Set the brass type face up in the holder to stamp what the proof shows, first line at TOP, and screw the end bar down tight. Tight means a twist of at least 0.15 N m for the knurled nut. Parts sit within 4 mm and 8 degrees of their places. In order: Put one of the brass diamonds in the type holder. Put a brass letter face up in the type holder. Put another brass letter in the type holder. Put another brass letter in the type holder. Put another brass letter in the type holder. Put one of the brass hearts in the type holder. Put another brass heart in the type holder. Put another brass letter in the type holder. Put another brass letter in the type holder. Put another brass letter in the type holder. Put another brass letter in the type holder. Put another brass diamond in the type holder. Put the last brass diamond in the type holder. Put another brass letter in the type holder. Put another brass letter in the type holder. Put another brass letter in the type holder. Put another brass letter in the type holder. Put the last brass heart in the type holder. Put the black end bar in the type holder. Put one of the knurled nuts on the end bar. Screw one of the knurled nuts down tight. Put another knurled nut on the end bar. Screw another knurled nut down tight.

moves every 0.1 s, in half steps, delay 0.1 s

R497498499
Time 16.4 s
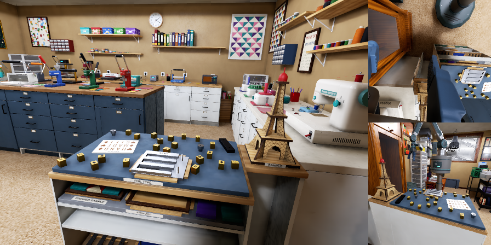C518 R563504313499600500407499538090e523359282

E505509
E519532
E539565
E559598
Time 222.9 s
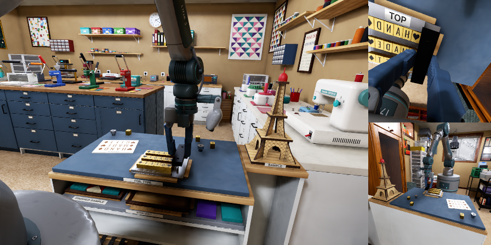C518 R501570387501600500599499485029e473427338

R500510498
R500510498
R500512498
R498512498500502500500
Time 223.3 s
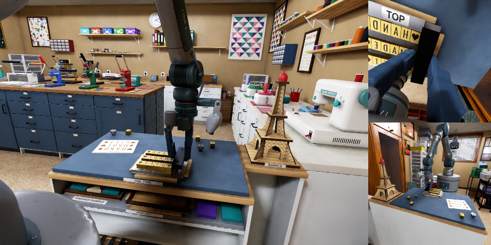C518 R501572387501600500599499485029e474429340

R498508498
R498500498500500500500
hold
hold
R500498498500500500510
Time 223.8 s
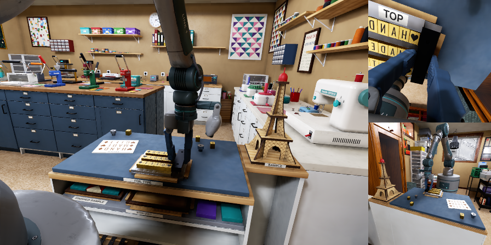C518 R501574387501600500599499484029e474430341

R500498498500500500504
hold
hold
hold
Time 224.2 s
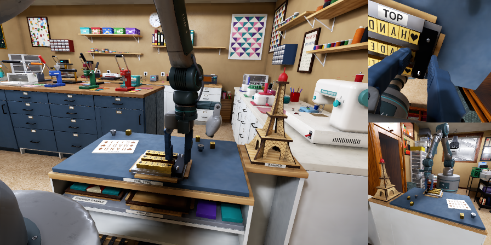C518 R501574387501600500599499484034e474430341

hold
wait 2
R500488498
R500476498
R500464498
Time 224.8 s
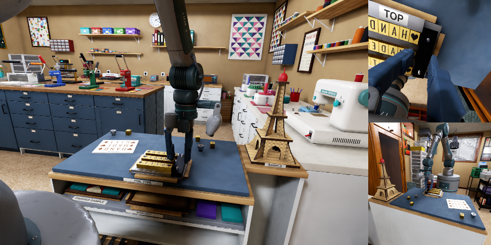C518 R501573387501600500599499484033e474429340

R500458500500496500500
R501466508500478500500
R505480519500456500500
R509488533500428500500
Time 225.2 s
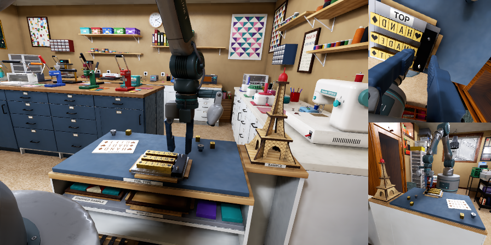C518 R502566388501600500600499495033e472426337

R512490542500406500500
R513492545500396500500
R514494543498394499500
R515496544501394498500
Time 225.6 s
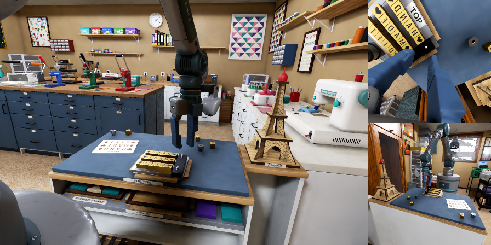C518 R505565397500600500580500560033e473429340

R513498545501394499500
R513496545500394500500
R514496544500394500500
R515498544500394500500
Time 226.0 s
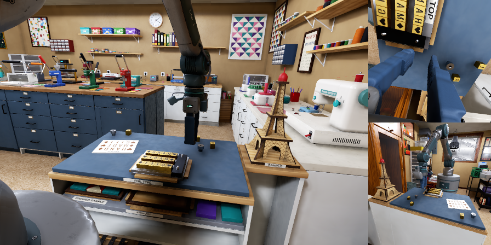C518 R508564407500600500513500599033e475433345

R514500544500394498500
R513504545500394498500
R514510544500398500500
R512518538500410500500
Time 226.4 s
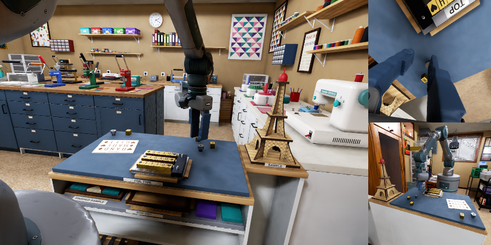C518 R511565417500600500439500580033e477439350

R510522531500426500500
R506524521502448499500
R503524512502468499500
R500514504502484499500
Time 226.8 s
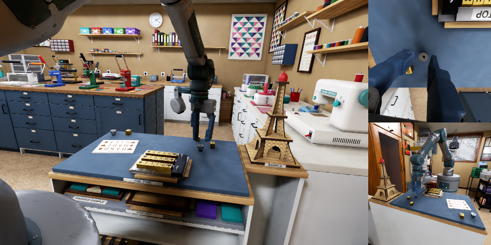C518 R513571423500600500409500542033e479446356

hold
R499498498500500500500
hold
hold
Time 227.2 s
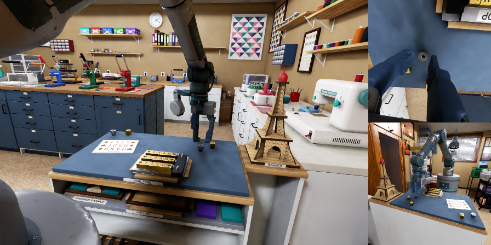C518 R513572424500600500407500538033e479448357

R499506498
R497516499
R497528499
R499534498500500500496
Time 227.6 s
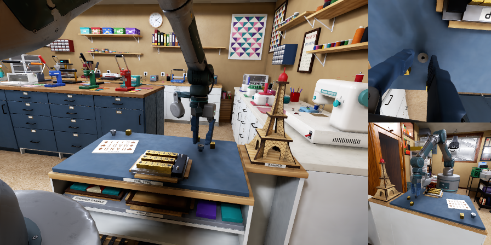C518 R513575424500600500407500538033e480449358

R503524497
R505510496
hold
R501498497
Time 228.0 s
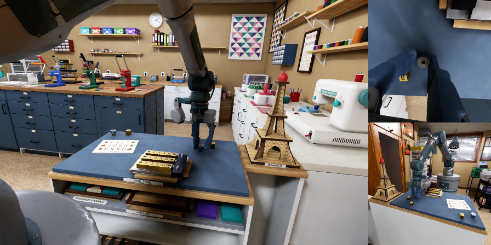C518 R514580423500600500407500538029e481452359

R500496500502500499471
hold
R497496499500500500500
hold
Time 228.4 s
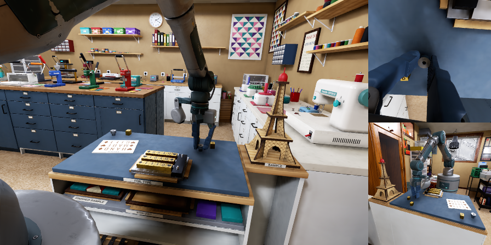C518 R514580424500600500407500538022e481452359

hold
R499498498
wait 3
R499488498
R499476498
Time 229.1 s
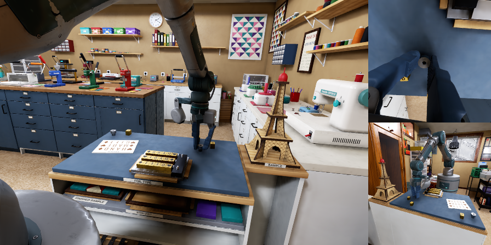C518 R514580424500600500407500538022e481452359

R498460496
R496446495500496500500
R494436492500480500500
R491434484500458500500
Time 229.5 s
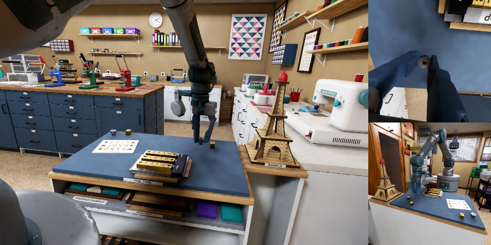C518 R514571423500600500406500535022e480448357

R487442475500432500500
R484454467498412500500
R483472463498402498500
R483484464498400500500
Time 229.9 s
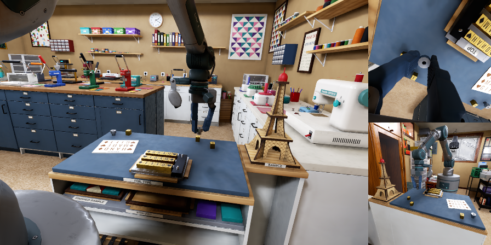C518 R511560418500600501402500482022e476439350

R481492463498400499500
R482496464498400499500
R481498463498400499500
R482498462497400500500
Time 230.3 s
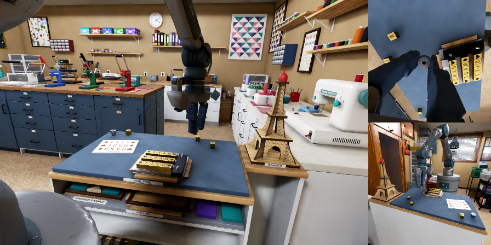C518 R508559410500600500440500420022e474433345

R483498464498400501500
R482500464498400501500
R481506463500400500500
R482514464500402498500
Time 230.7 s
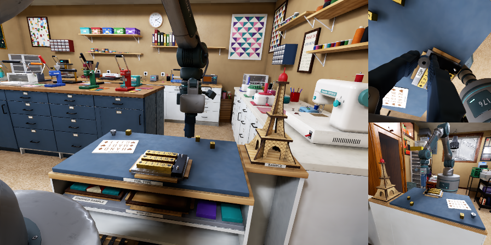C518 R504559403500600499511499401022e472430342

R486520469498416498500
R488524476498432499500
R490526481500450500500
R494526488500468500500
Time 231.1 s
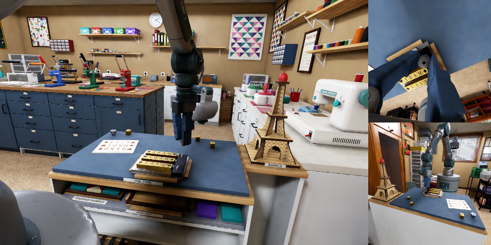C518 R501565397501600499564499423022e471428341

R497516492500484500500
hold
hold
hold
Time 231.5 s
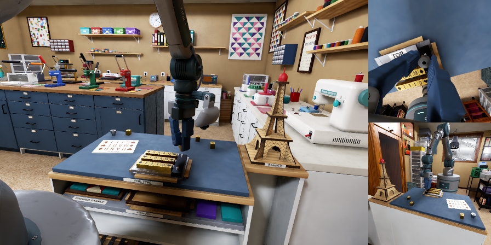C518 R501568396501600499572499430022e472430342

R499504499
R499510499
R499512499
R500512500
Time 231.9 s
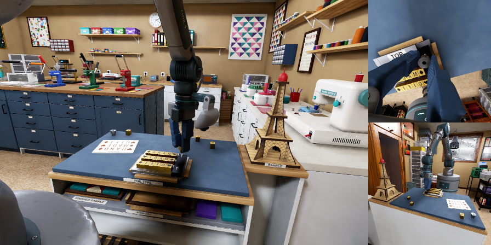C518 R501570395501600499571499430022e472430342

R500512500
R499512499
hold
hold
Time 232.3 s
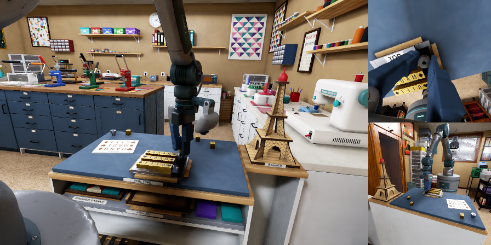C518 R501572395501600499571498430022e473432344

hold
hold
hold
R494496497501548501500
R492496494501596501500
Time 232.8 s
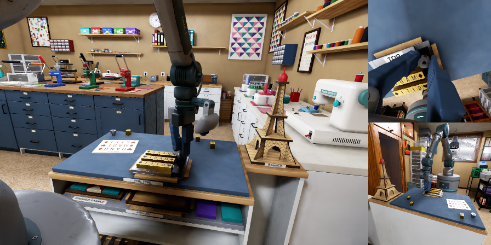C518 R501573395501600499569498427022e473432344

R488496496502616501500
R487496498502618501500
R488496499502618500500
R488496502502618500500
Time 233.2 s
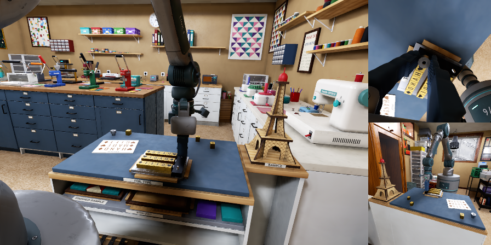C518 R499573395500600498490498400022e473432344

R489496504502618502500
R490496507503618501500
R493496508503616500500
R495496509503616500500
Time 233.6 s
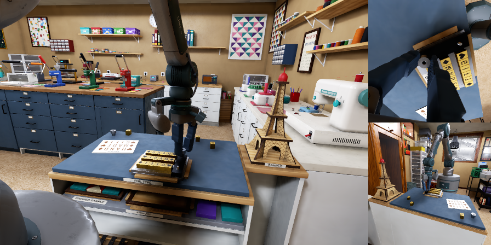C518 R497573396499600498417499444022e472432345

R497496510502618501500
R499496510504618501500
R502496508504618500500
R503496508502618500500
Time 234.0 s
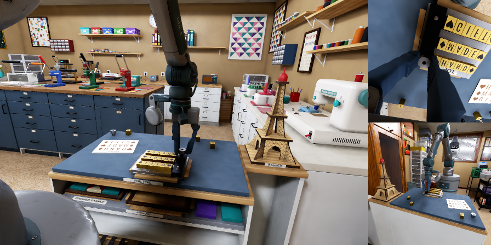C518 R497573398499600500404499527022e472432345

R507496506502618499500
R508496504503618501500
R509496502501618501500
R509496501502618501500
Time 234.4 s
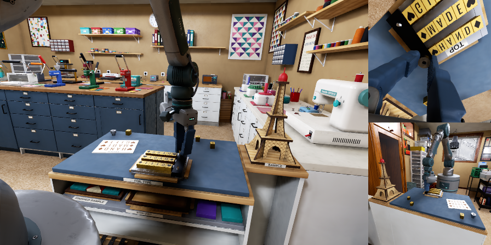C518 R498573400499600501459499591022e472433346

R509496497502618501500
R508496495502618500500
R509496493500618500500
R507496491500618500500
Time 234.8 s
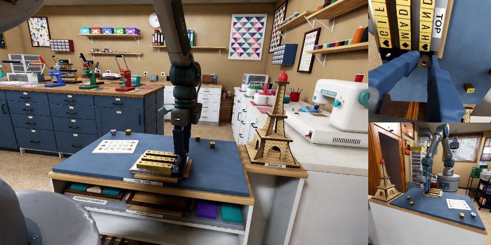C518 R500573400500600501544499590021e473433346

R505496490500618500500
R503496489500618500500
R500496488502618501500
R498496489502610501500
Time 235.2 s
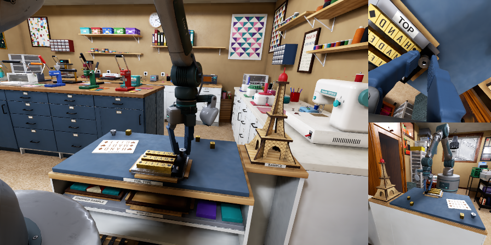C518 R502573398501600500597499523022e474433345

R497496492500568500500
R498496496500524500500
hold
hold
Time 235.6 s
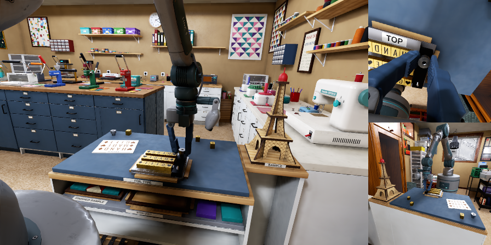C518 R502573397502600500598498482022e474432345

R498496498500500500510
R498496498500500500507
hold
hold
R498498500500492500500
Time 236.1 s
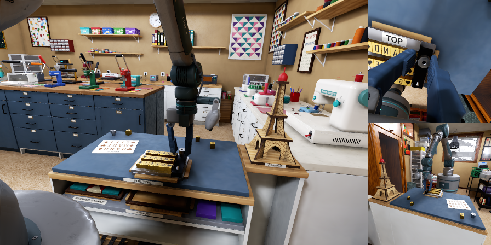C518 R502573397502600500598498482029e474432345

R501494504499454494500
R504492510500410488500
R501492512502390490500
R496496512501386496500
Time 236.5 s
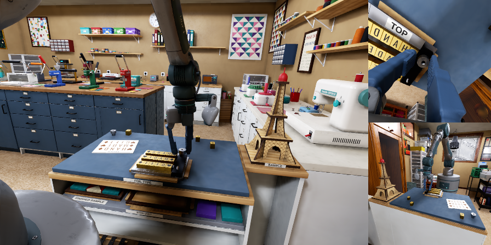C518 R502572399506600502596494526029e472432345

R493498512500386500500
R489498510500386500500
R486498506501386499500
R485498502499386498500
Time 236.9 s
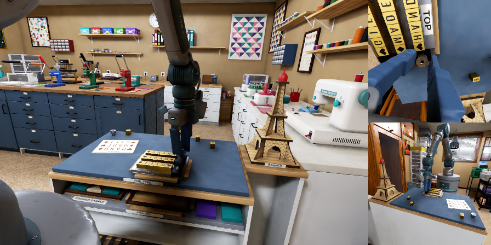C518 R501572401503600506544493589029e472432345

R485498499499386498500
R484498498500386500500
R484496493500386500500
R486496490500386500500
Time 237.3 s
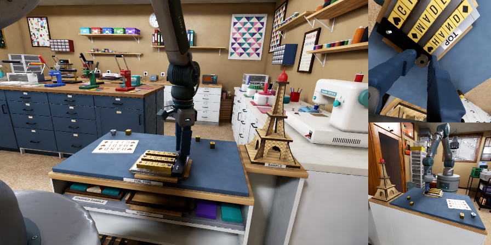C518 R498572401498600507462493592029e472432344

R489498487500386500500
R490498487498386499500
R493498485497386500500
R495498485498386501500
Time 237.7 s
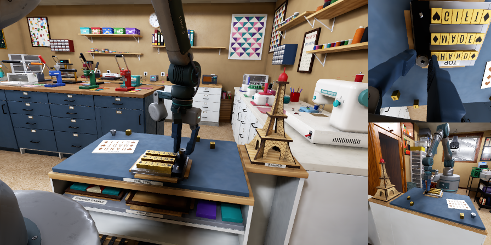C518 R496572399494600503406493533029e473432344

R500498484500388500500
R502498484500388498500
R505498485498386498500
R508498486498386499500
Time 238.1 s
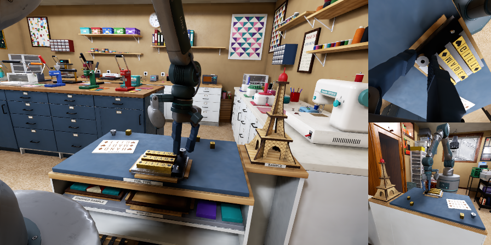C518 R496572396494600497412493452029e473432345

R511498488500386500500
R513496491500386500500
R513496495499386498500
R512498498499388498500
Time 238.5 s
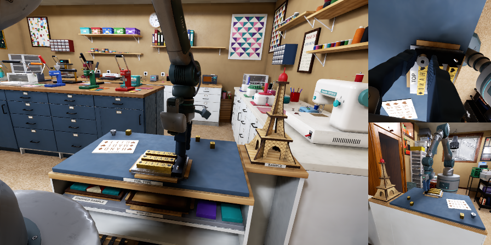C518 R498572394498600494478493403029e473432345

R510500503500388498500
R509500507500394498471
R505498506501432498500
hold
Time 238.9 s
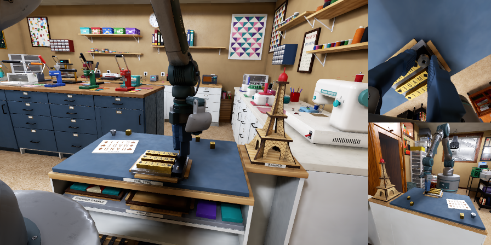C518 R501572395504600494553493416024e472432345

R500498500500498500500
R498498499500508500500
R495498497500546500500
R491498496502588501500
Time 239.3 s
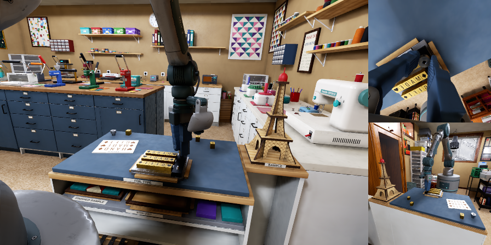C518 R501572395504600494552493415021e472432345

R487498498502608501500
R488498499500612500500
R488498501500612502500
R488498504502612502500
